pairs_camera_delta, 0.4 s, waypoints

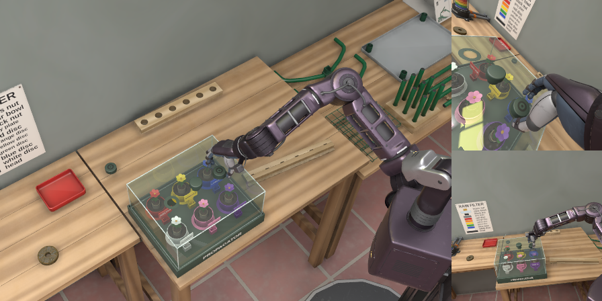R -17 51 1628, -12 66 74, -79 -52 33, 48, tips 13 9 104, 20 70 106, 5 70 105, -9 35 53, -18 33 48. Base. Camera 1511, 3 -60 -80

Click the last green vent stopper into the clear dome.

position x=-8 y=-28 z=-25 grip=-1 thumb thumb_x=+0 thumb_y=+0 thumb_z=+0 index index_x=+0 index_y=+0 index_z=+0 middle middle_x=+0 middle_y=+0 middle_z=+0 ring ring_x=+0 ring_y=-1 ring_z=+2 little little_x=+1 little_y=+0 little_z=+1 | base forward=+0 left=+0 turn_left=+0.0
